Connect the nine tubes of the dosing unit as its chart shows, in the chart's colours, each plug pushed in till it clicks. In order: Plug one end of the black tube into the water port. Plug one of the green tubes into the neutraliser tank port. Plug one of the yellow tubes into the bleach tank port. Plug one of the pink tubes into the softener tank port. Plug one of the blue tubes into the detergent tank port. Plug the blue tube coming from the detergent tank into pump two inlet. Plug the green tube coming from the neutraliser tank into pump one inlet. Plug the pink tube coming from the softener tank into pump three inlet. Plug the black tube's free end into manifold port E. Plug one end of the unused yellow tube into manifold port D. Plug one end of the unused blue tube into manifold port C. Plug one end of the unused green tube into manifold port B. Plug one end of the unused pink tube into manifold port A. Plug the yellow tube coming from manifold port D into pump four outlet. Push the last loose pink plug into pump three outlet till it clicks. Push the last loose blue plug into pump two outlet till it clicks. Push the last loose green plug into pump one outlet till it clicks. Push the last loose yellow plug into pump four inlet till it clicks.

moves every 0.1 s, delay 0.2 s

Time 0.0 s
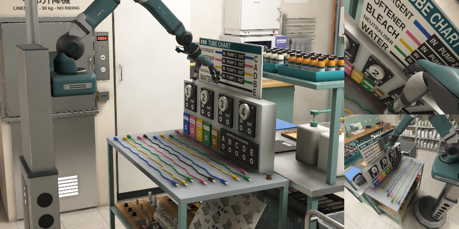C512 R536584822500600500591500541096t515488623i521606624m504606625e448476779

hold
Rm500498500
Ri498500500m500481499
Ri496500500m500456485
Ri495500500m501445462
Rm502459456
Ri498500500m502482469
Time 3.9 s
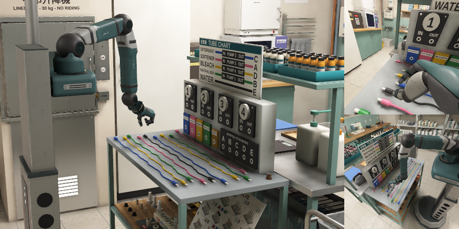C512 R462648874480584551594500535010t515529624i515564625m506544574e440518825

R500503500
R500509500e500509500
R500516500e500516500
R500518500e500518499
R500513500e500513500
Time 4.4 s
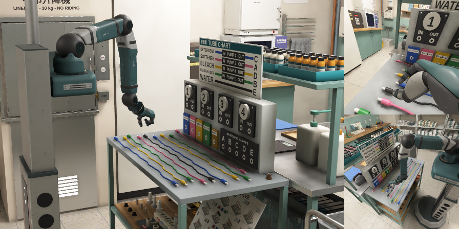C512 R462651874480584551593500536010t515529624i515564625m506544574e440522825

hold
hold
hold
hold
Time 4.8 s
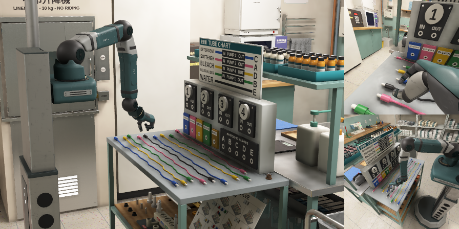C512 R462655874480584551593500536010t515529624i515564625m506544574e440525825

R503507506
R506514513
R506520517500499500500
R505521518
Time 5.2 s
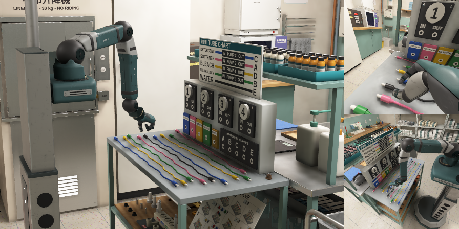C512 R463658877480584551593500536010t515529624i515564625m506544574e441528826

R502518514500499499500
R499513509500499499500
R498509505500499500500
R498507504
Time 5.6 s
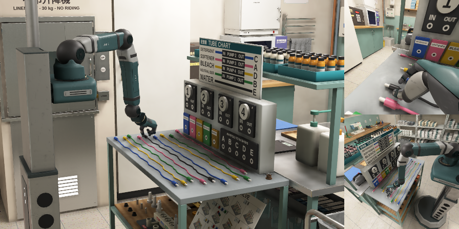C512 R464665883479584551593500538010t515529624i515564625m506544574e440537828

R499504503
Rt499499500
R500504500
Rt498499500i500501501
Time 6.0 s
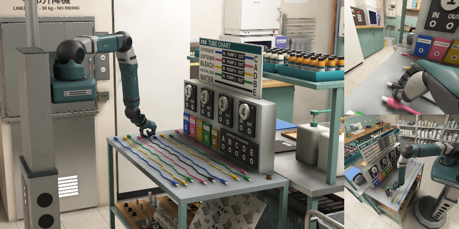C512 R463666884479583551592500538009t517529624i515564625m506544574e439538828

Rt498504500i500498501
R500503500500500500500i500497500
Ri500496500
R499504500t498505500i500495500
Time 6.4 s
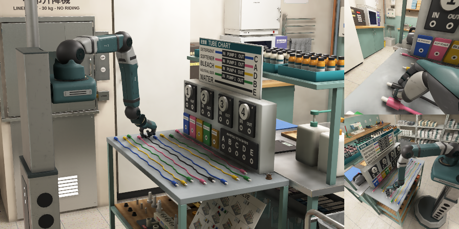C512 R463666884479583551592500538007t517531624i516562626m506544574e439538828

hold
Rt499504499i500495499
Rt500515495i502485494m500500497
Rt501524490i504476489
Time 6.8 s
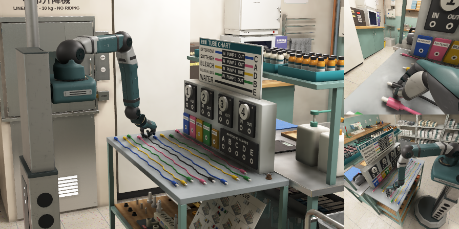C512 R463666884479583551592500538004t516533625i515560626m506544574e439538828

Rt502527488i505474487m500500497
R500502500t501528488i504473487m500500497
R501501500m500500497
R501500499m500500497
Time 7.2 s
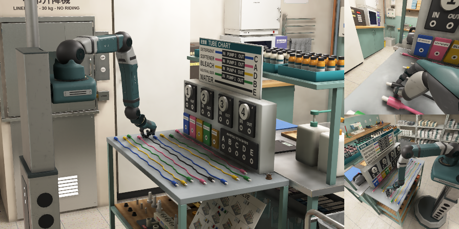C512 R463666884479583551592500538002t517534624i516558625m506544570e439538828

R500499499
R500498499t502527488i505474488m500500497
R500497500t502525490i504477490m500500497
R501496500t502517494i503484494m500500497
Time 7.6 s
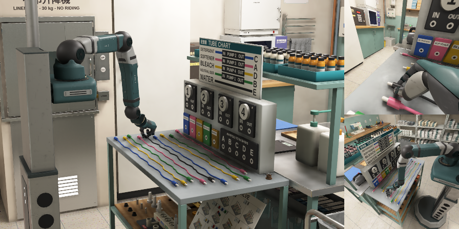C512 R463666884479583551592500538002t516534624i516558625m506544567e439538828

R500495500t501512496i501488495m500500497
hold
Rt502512496m500501498
Ri502487496
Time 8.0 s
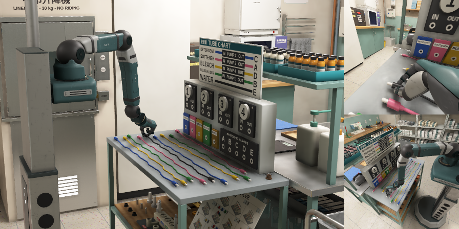C512 R463664884479583551592500538003t516534624i516559625m506544563e439536828

hold
hold
R501490498
R501478497
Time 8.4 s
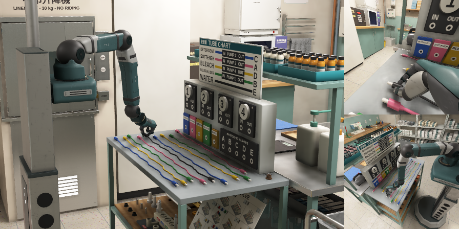C512 R463664884479583551592500538003t517534624i516559625m506545563e439536828

R502465497
R501459496500500500500
R502455496500501500500
R502454495t501515495i503484494
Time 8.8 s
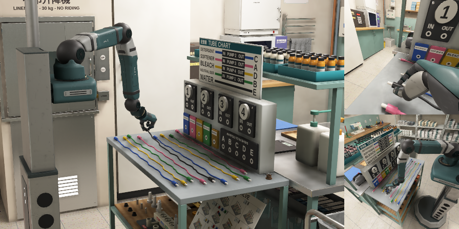C512 R464652883480584551593500538003t517534624i516559625m506545562e439524826

R502453495500501500500t501518494i503481493
R503454493500502501500t502521492i504479491
R506456489500505503500t502523491i504477490
R510458484501508506500t503526489i505474488
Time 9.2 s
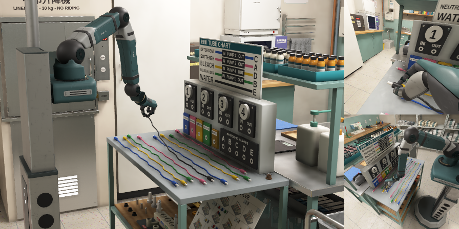C512 R465632880480583552593500536003t516534624i516559625m506545562e436506819

R517460474501514510500t503527489i502473487
R524462464502520514500
R529466456503526517500t505527488
R533471450504531519500
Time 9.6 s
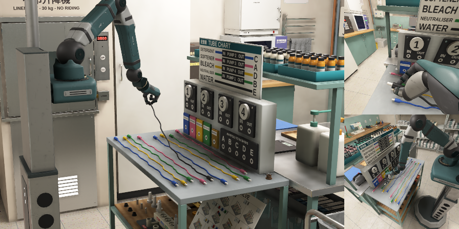C512 R473613868480579558598515512002t516535624i517558625m506545562e435490807

R535474447504533520500
R536475447504534519500
R536474447505534518500
R535475447505535517500
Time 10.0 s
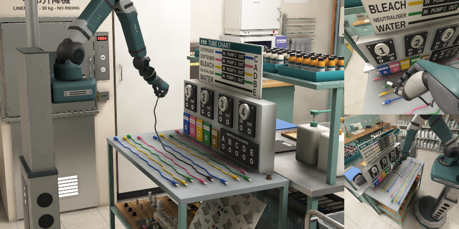C512 R486603850488571569588539475002t517535624i517559625m506545562e435478792

R535479449505534516500
R535485451505533514500
R533501459504528511500
R531518468502521508500
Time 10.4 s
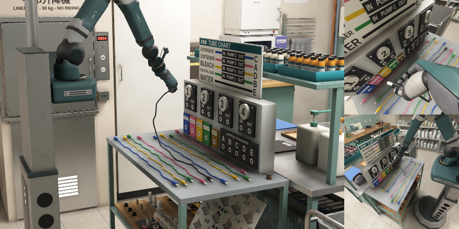C512 R500594830509565575556559442002t517535624i517559625m506545562e433472780

R527532479501513505500
R523539487500507502500
R519543491500504500500
R518544492500503499500
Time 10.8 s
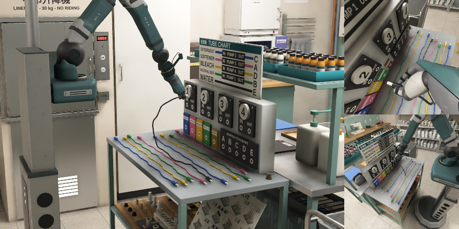C512 R512607821520565574537565433002t517535624i517559625m506545562e445480780

R518543493500503500500
R517543493500503500500
R517543493
R517543494500502499500
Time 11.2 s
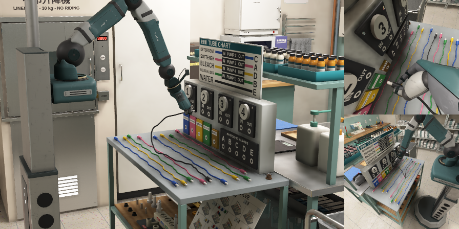C512 R519623819522564573535565432002t517535624i517559625m506545562e457493784

R517542494500503500500
R517542493500503500500
R518541494500503500500
R518538496
